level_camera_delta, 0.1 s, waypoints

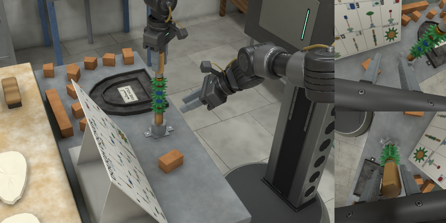R -11 711 1124, 0 100 0, -49 0 -87, 37. L 68 772 1005, -75 64 15, 19 0 98, 34. Base. Camera 985, 1 62 78, 100 -2 0

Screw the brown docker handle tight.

R500500500500463500500 L500501500500500500500 B500500500
